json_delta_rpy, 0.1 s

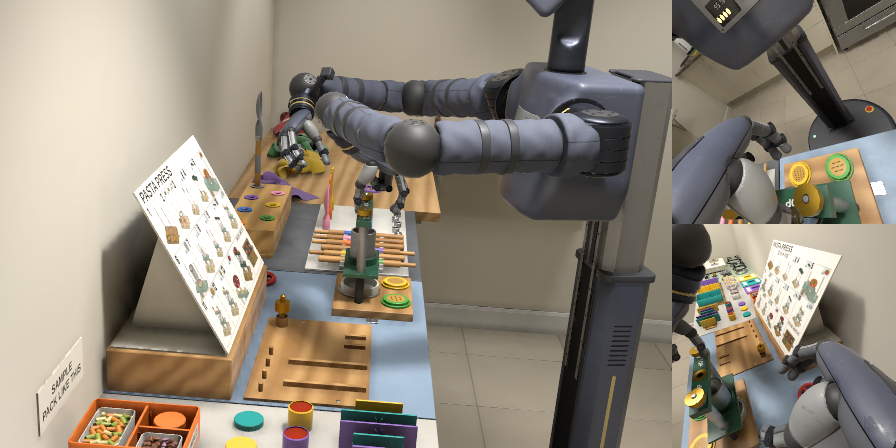R 503 -244 1057, -42 53 -73, 78 62 0, 62, tips 14 8 124, 24 85 125, 6 85 125, -10 40 66, -22 39 60. L 386 -37 1017, 0 0 -100, 99 15 0, 59, tips 9 -5 124, 24 -79 125, 6 -79 125, -10 -40 66, -22 -39 59. Base. Camera 717 1596 1521, -14 -94 -31, -99 13 6

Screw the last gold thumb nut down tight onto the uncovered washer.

{"left": {"position": {"x": -2.4, "y": 3.9, "z": -0.4}, "grip": 0.49, "thumb": {"thumb_x": 1.1, "thumb_y": -1.8, "thumb_z": -0.2}}}
